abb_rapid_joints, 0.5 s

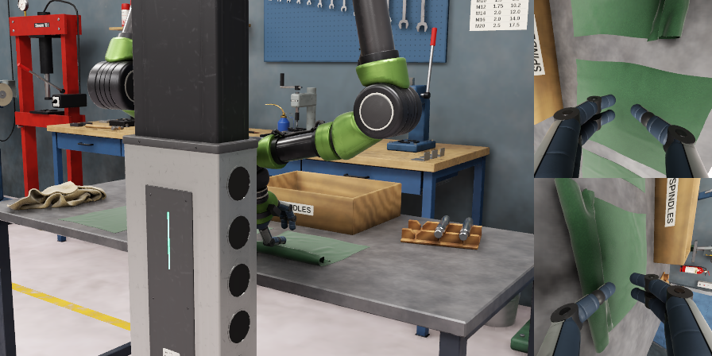R joints -91 -21 97 -12 -78 94, 207 4 58, 78 -1 -62, 62 0 78, 20, tips 0 -19 146, 12 18 146, -12 18 146. L joints 4 -36 118 -2 -102 -4, 235 232 87, 34 0 -94, -94 0 -34, 20, tips 0 19 146, 12 -19 147, -12 -18 146. Torso joints 839. Base. Camera -1058 -889 458, 79 59 -17, 60 -80 0
T_ROB_R: MoveAbsJ [-91.0,-20.7,97.5,-11.7,-77.7,93.7], vmax, fine, tool0;
T_ROB_R: g_MoveTo 19.9;
T_ROB_R: Set_thumb [0.0,-19.2,145.5];
T_ROB_R: Set_index [11.5,17.8,146.1];
T_ROB_R: Set_middle [-11.5,17.8,146.4];
T_ROB_L: MoveAbsJ [4.1,-35.8,118.0,-1.8,-102.1,-4.3], vmax, fine, tool0;
T_ROB_L: g_MoveTo 20.3;
T_ROB_L: Set_thumb [0.0,19.3,145.7];
T_ROB_L: Set_index [11.5,-18.5,146.9];
T_ROB_L: Set_middle [-11.5,-17.7,146.4];
Set_torso [839.5];
Set_base [0.0,0.0,0.0];

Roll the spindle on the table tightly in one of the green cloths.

T_ROB_R: MoveAbsJ [-95.3,-20.0,94.8,-14.4,-76.6,99.0], vmax, fine, tool0;
T_ROB_R: g_MoveTo 20.2;
T_ROB_R: Set_thumb [0.0,-19.1,145.6];
T_ROB_R: Set_index [11.5,17.7,146.2];
T_ROB_R: Set_middle [-11.5,17.7,146.4];
T_ROB_L: g_MoveTo 20.2;
T_ROB_L: Set_thumb [0.0,19.9,146.0];
T_ROB_L: Set_index [11.5,-19.0,146.3];
T_ROB_L: Set_middle [-11.5,-17.6,146.5];
Set_base [0.1,0.0,0.0];
